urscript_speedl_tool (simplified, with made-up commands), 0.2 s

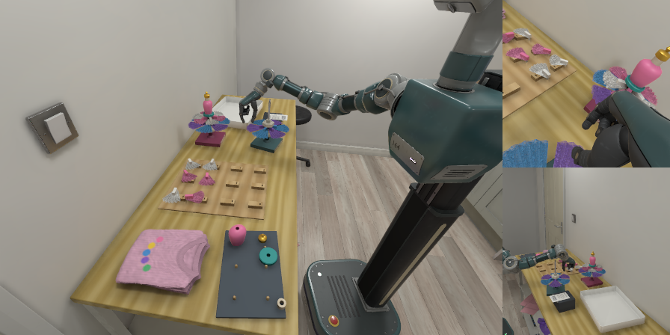R -6 486 1041, 4 97 -24, -99 0 -17, 16, tips 15 25 124, 15 69 126, 6 43 72, -10 41 64, -22 39 59. Base. Camera 634, 1 60 80, 100 -2 0

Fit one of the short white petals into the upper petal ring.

speedl(in_tool([0.077, 0.243, 0.073, 0.04, -0.58, -0.22]), a=5)
rq_move(213)
set_thumb([0.000, 0.000, 0.000])
set_index([0.000, 0.000, 0.000])
set_middle([0.003, 0.000, 0.005])
set_ring([0.000, -0.005, 0.004])
set_little([0.000, 0.000, 0.000])
set_base([0.000, 0.000, 0.00])
